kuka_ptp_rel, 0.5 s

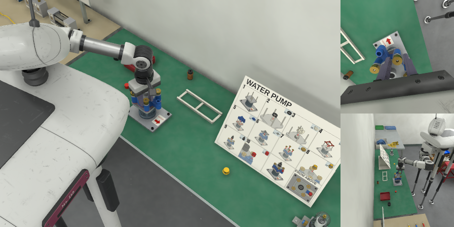R joints -66 108 93 135 79 76 -131, 581 -6 144, 0 1 -100, -90 44 1, 32. Torso joints 661. Base. Camera -206 -543 1250, 55 30 -78, 47 -88 -1

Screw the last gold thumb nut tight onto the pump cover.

PTP_REL {A1 -0.08, A2 -0.65, A3 -0.25, A4 0.06, A5 0.30, A6 0.58, A7 -8.35}
GRIP(17.5)
